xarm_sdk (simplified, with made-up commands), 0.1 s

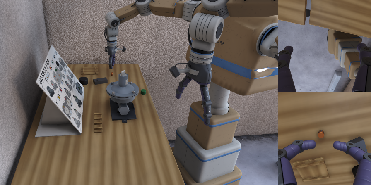R 345 -602 60, -1 1 -100, 48 88 0, 32, tips 0 -25 130, 0 24 131. L 398 292 321, 0 0 -100, 0 -100 0, 126, tips 0 75 146, 0 -74 147. Base. Camera 811 786 714, -38 -78 -49, -91 40 5
right.set_servo_cartesian([345.2, -601.7, 60.0, -179.9, -0.8, 151.1])
right.set_gripper_position(214)
right.move_thumb(0.0, -24.7, 130.5)
right.move_index(0.0, 23.6, 130.9)
left.set_servo_cartesian([397.7, 292.2, 321.2, -179.9, 0.1, 0.0])
left.set_gripper_position(850)
left.move_thumb(0.0, 74.6, 146.0)
left.move_index(0.0, -74.0, 146.6)
base.move(0.0, 0.0, 0.0)

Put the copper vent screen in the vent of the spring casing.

right.set_servo_cartesian([344.8, -612.4, 33.8, -180.1, -0.2, 150.4])
right.set_gripper_position(212)
right.move_thumb(0.0, -24.6, 130.5)
right.move_index(0.0, 23.7, 130.8)
left.set_servo_cartesian([397.8, 292.6, 321.1, -180.0, 0.1, 0.0])
base.move(-0.1, -0.1, 0.0)
